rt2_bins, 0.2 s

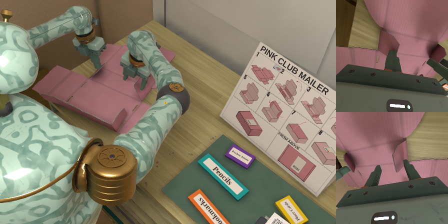R 568 -10 70, 3 21 -98, -9 -97 -21, 62. L 590 156 69, -1 -20 -98, -8 -98 20, 0. Base. Camera -289 -522 1118, 58 25 -78, 41 -91 0

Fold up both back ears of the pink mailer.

0 121 128 150 126 127 141 108 119 136 152 129 128 127 255 128 128 128
